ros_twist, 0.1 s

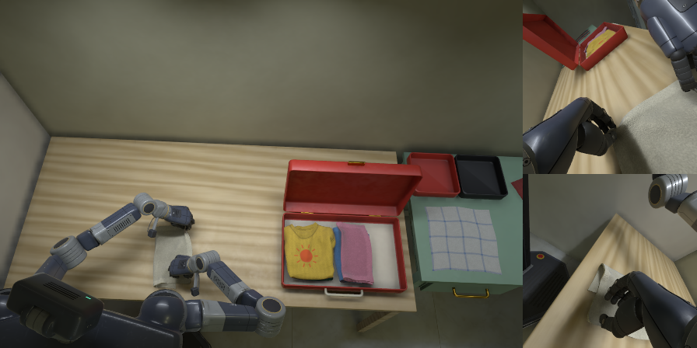R 297 -182 816, 0 0 -100, 14 99 0, 25, tips 14 27 124, 21 67 125, 4 67 125, -13 68 122, -28 70 109. L 493 -171 823, 0 0 -100, -2 100 0, 0, tips 15 -43 122, 20 -58 125, 4 -55 124, -13 -52 121, -28 -53 109. Base. Camera -108 -444 2450, 46 -2 -89, 0 -100 3

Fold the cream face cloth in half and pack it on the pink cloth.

right_twist: {linear: {x: 0.002, y: -0.005, z: -0.030}, angular: {x: 0.00, y: 0.01, z: 0.07}}
right_gripper: {position: 0.026}
right_thumb: {thumb_x: 0.000, thumb_y: 0.000, thumb_z: 0.000}
right_index: {index_x: 0.000, index_y: 0.000, index_z: 0.000}
right_middle: {middle_x: 0.000, middle_y: 0.000, middle_z: 0.000}
right_ring: {ring_x: 0.000, ring_y: 0.000, ring_z: 0.000}
right_little: {little_x: 0.000, little_y: 0.000, little_z: 0.000}
left_twist: {linear: {x: 0.000, y: 0.000, z: 0.000}, angular: {x: 0.00, y: 0.00, z: 0.00}}
left_gripper: {position: 0.000}
left_thumb: {thumb_x: 0.000, thumb_y: 0.000, thumb_z: 0.000}
left_index: {index_x: 0.000, index_y: 0.000, index_z: 0.000}
left_middle: {middle_x: 0.000, middle_y: 0.000, middle_z: 0.000}
left_ring: {ring_x: 0.000, ring_y: 0.000, ring_z: 0.000}
left_little: {little_x: 0.000, little_y: 0.000, little_z: 0.000}
cmd_vel: {linear: {x: 0.000, y: 0.000}, angular: {z: 0.00}}
